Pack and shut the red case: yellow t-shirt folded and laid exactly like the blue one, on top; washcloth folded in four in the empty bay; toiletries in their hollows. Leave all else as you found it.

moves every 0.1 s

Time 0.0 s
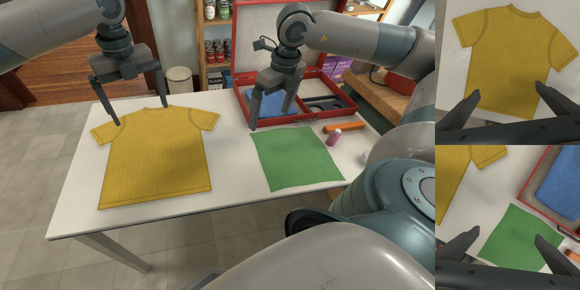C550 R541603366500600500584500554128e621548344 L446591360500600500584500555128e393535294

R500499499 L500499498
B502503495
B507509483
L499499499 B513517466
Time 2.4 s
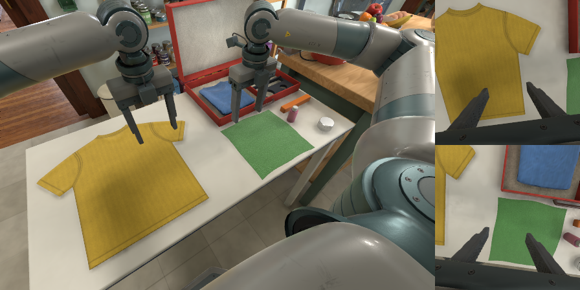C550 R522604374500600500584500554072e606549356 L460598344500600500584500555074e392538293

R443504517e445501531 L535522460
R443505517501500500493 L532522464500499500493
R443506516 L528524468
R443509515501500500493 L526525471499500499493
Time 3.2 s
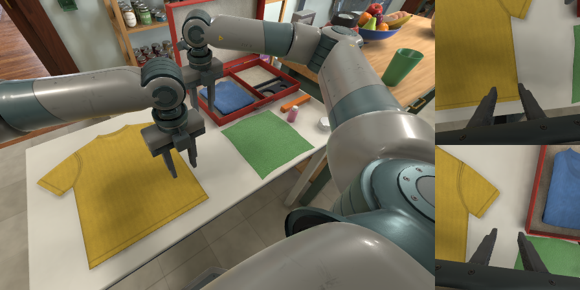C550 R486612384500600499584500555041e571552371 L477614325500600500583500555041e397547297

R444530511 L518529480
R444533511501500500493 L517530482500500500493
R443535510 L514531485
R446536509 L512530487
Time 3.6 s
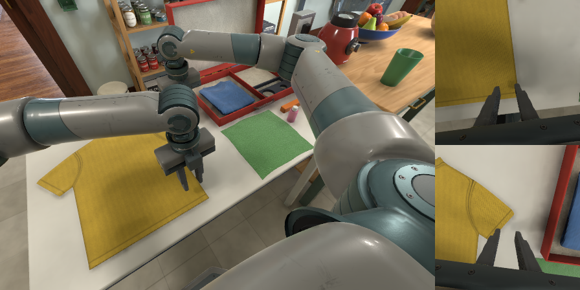C550 R468623388501600499584500555034e554557374 L482624320500600500583500555034e400553299

R461527506 L508522491
R478515503
hold
hold
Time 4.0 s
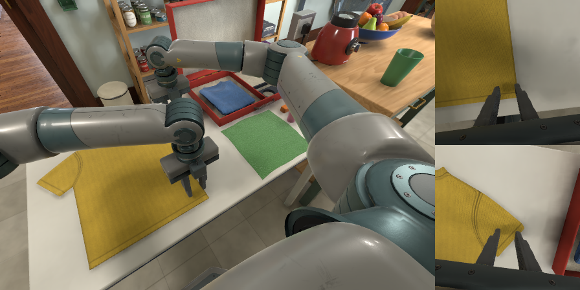C550 R461628390501600500584500555034e544561373 L484628319500600500583500555034e402557299

L500500499
hold
hold
hold
R501498498
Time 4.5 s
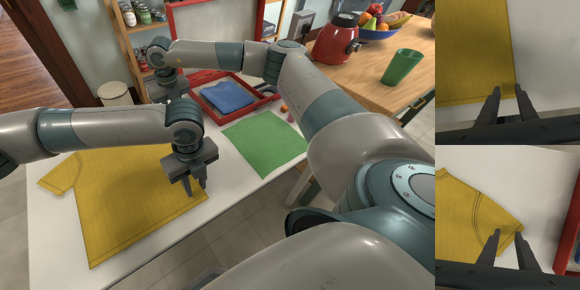C550 R461628390500600500584500555034e544561373 L484628319500600500583500555034e402557299

R501497497 L500498498
hold
hold
hold
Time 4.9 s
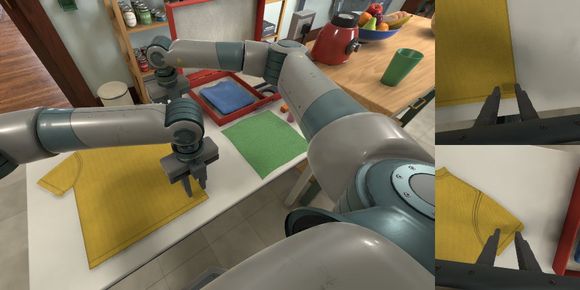C550 R461628390500600500584500555034e544561374 L484628319500600500583500555034e402557299

hold
R500507499 L500507499
R500514499 L500514499
R500517499 L500517499
R499514499 L500515499
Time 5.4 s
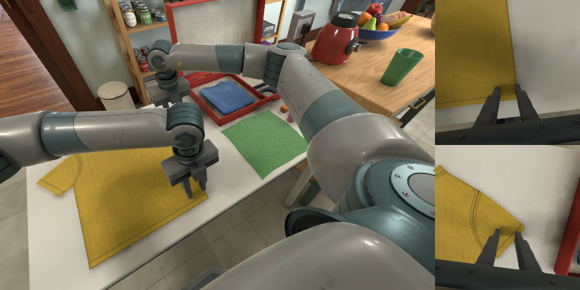C550 R461631390500600500584500555034e544562373 L484632319500600500583500555034e402559299

R499510499 L500510499
R500506498 L500507498
R500503499
hold
